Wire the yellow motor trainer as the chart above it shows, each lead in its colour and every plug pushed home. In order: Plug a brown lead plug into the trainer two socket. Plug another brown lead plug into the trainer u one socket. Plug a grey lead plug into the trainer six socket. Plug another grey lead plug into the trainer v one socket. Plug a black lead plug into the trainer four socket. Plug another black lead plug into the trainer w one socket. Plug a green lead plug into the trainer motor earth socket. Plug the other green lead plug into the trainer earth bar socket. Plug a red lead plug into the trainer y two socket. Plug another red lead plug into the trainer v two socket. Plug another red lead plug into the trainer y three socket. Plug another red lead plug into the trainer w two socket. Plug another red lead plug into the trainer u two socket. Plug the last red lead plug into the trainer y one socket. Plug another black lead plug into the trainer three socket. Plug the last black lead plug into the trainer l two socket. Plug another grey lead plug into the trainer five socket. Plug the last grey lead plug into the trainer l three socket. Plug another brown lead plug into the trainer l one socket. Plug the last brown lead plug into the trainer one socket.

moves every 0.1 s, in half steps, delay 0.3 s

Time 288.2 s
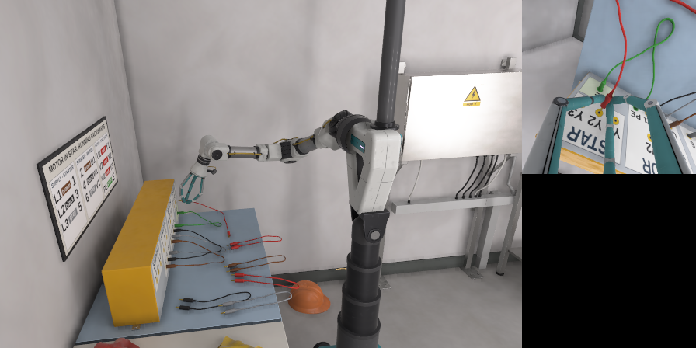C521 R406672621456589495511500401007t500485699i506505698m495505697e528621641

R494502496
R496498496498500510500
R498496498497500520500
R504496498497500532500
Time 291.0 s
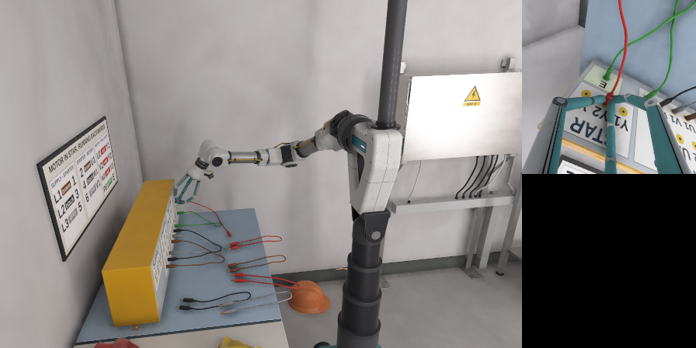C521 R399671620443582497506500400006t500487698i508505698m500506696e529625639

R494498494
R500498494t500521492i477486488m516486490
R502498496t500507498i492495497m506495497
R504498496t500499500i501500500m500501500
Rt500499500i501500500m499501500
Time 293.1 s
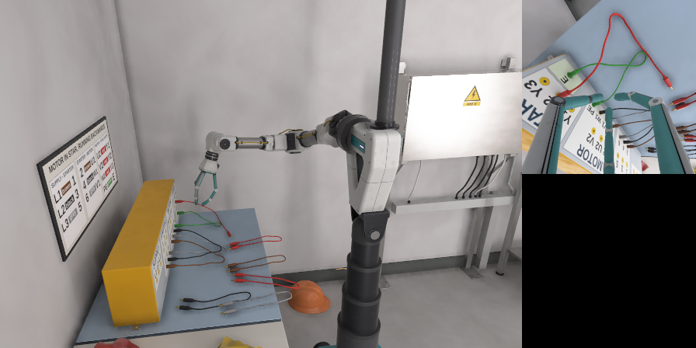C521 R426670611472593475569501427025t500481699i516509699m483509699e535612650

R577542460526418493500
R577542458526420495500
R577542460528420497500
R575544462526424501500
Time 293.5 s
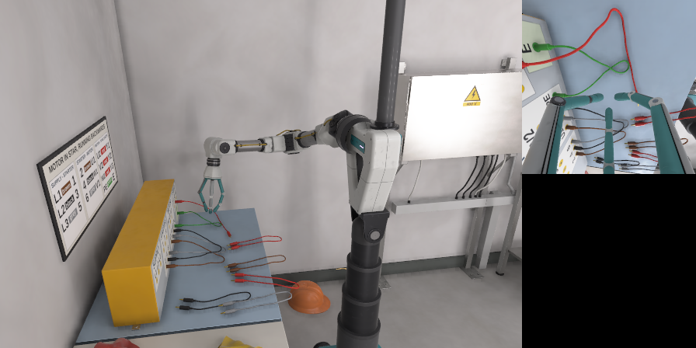C521 R439678605492597478594500465025t500481699i516509699m483510699e533613648

R567546464524428503500
R553546473516448502500
R534540483510468502500
R518526490
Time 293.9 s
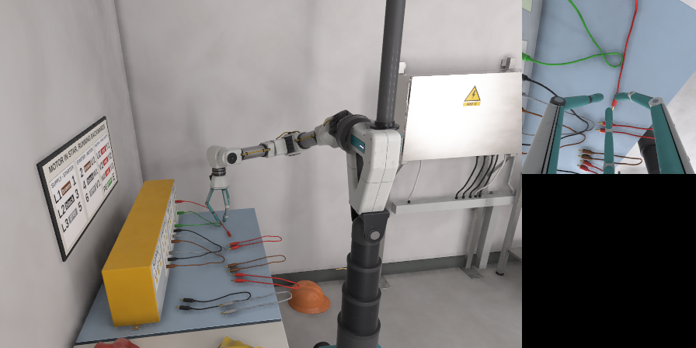C521 R452685600501600492599500510025t500481699i516509699m483510699e533615648

hold
hold
hold
R502498498500500500500
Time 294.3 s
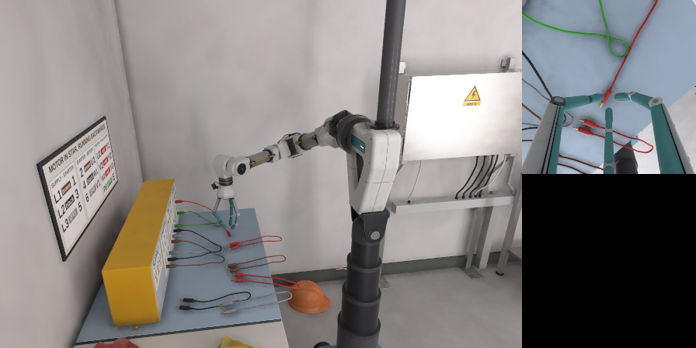C521 R458692597500600500594500534025t500481699i516509699m483510699e535616648

hold
R502504498
R502514496
R502526496
R500534496
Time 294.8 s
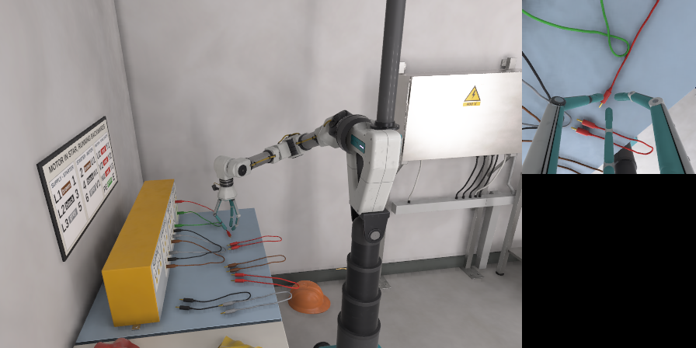C521 R459693597500600500594500534025t500481699i516509699m483510699e535617648

R500534496
R502528496
R502518496t500504500i496498500m504498500
hold
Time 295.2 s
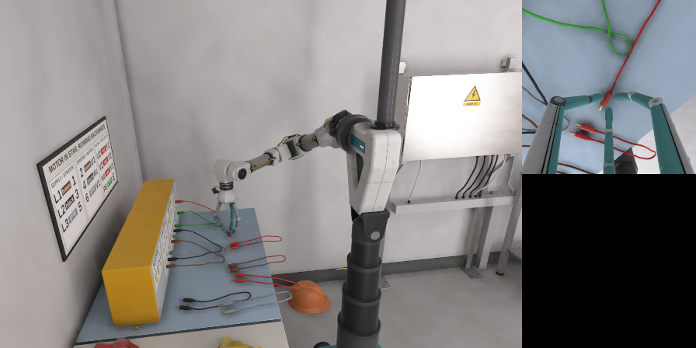C521 R458698597500600500594500534025t500481699i516509699m483510699e535618647

Rt500504500i496498500m504498500
Rt500499500i496497500m504498500
Ri501500500m500499500
Rt500504499i496497499m504497499
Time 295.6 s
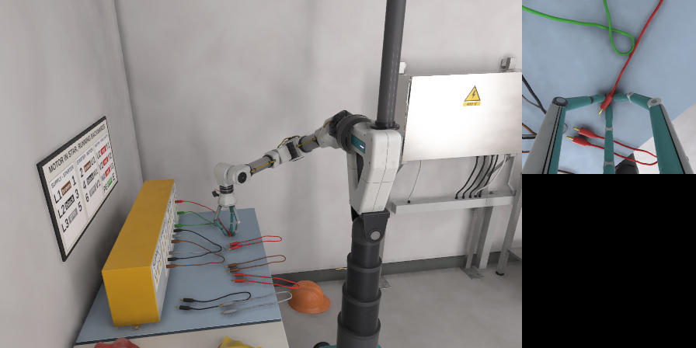C521 R458701596500600500594500534019t500484699i514508699m486508699e535620646

Rt500509497i491494496m509494496
Rt500509497
R504500500t500508498i493495497
hold
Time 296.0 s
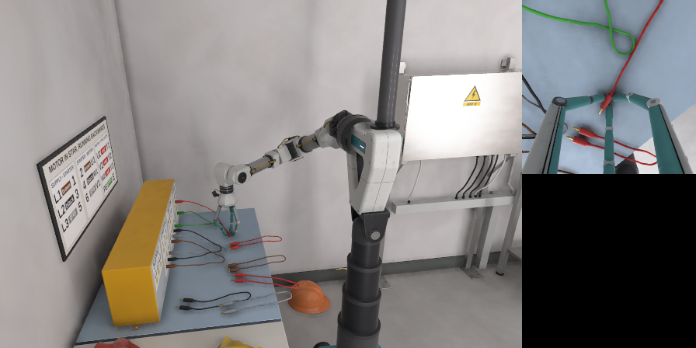C521 R458701596500600500594500534016t500484699i512507699m488507699e535620646

R504500500500514500500
R504500500500542500500
R504500498502566500500
R504500498502580498500
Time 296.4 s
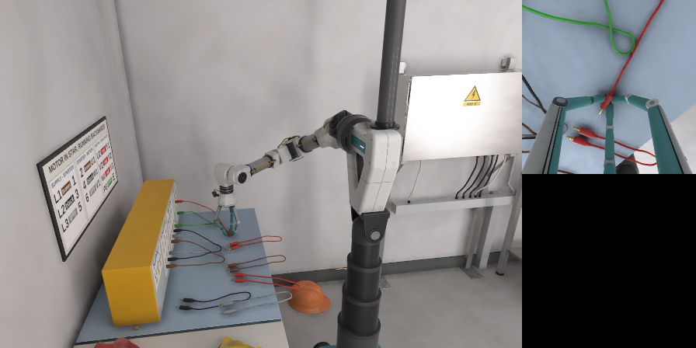C521 R458701596500600500594500534011t500485699i508507698m492507698e535620646

R502500498500586498500
R502500498500588500500
R502500498500590500500e508524490
R502500498500590500500i496494498m504493498
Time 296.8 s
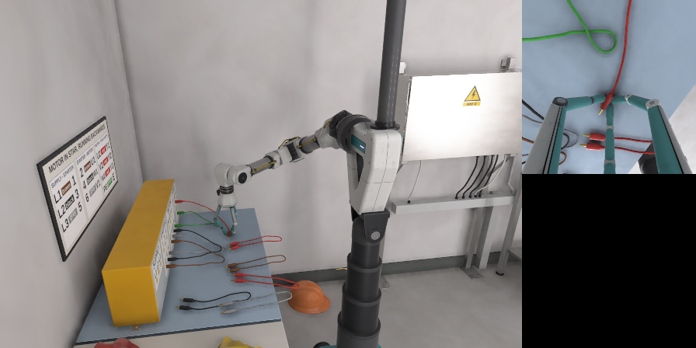C521 R458701596500600500600500500011t500485699i508507698m492507698e536621646

R504502500492576502500
R508502504480548511500
R512504508469524519500
R514504510461508527500
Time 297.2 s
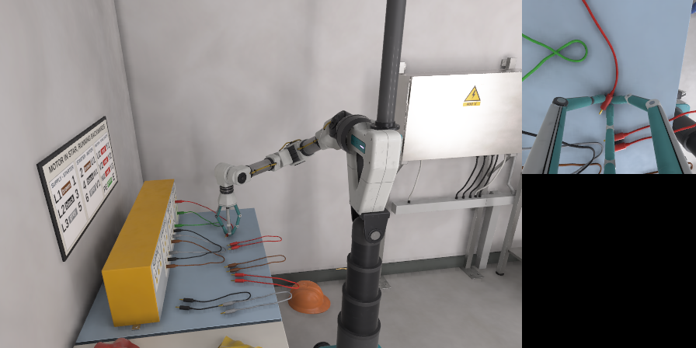C521 R458701596500600499588500452011t500485699i508507698m492507698e537624644

R514504510459504529500
R512506510457502529500
R512506508457500529500t500508498i498494499
R512508508459500529500
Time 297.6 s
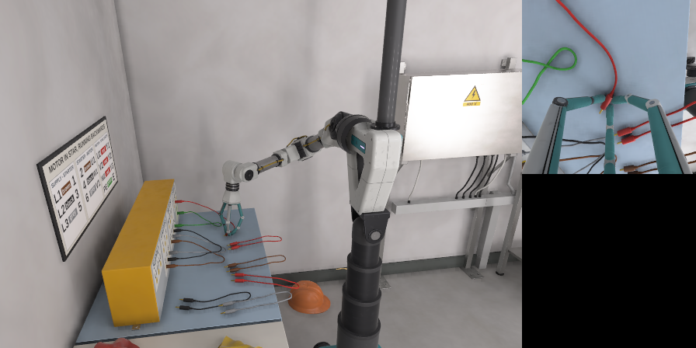C521 R458701596487598484580500440010t500485699i508506697m492507698e546621650

R510506506465500525500
hold
Ri500495500m502494498
R502502498
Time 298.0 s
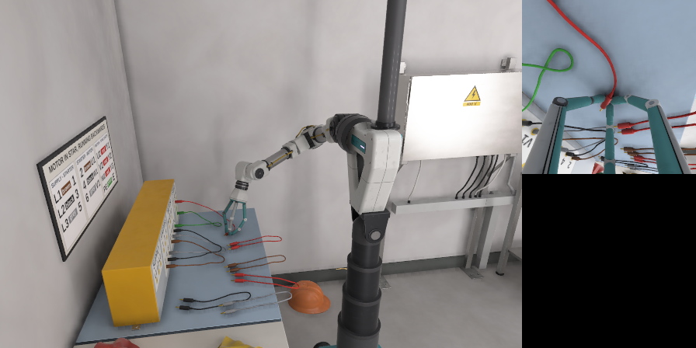C521 R459701596471588462580500440009t500485699i506506697m493506698e558609659

hold
hold
R510498506t500512496i499493499m504493498
R516490516500502500500t500515495i495490498m508490496
R523472527500506500500i495490497
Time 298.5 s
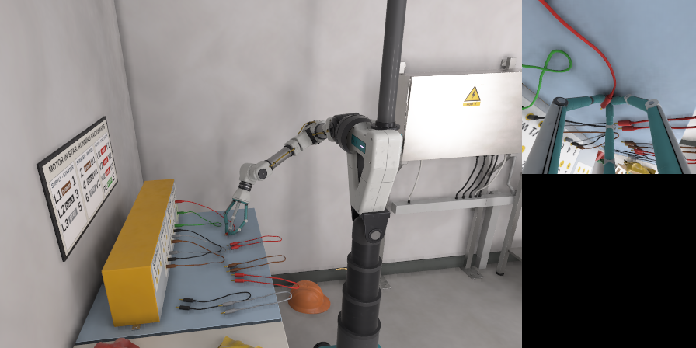C521 R459701596467584456580500440009t500485699i506506697m493506697e561604661

R525448531502512500500i495489497
R521416525502520500500m506490496
R516392512502528498500
R504376496502534496500
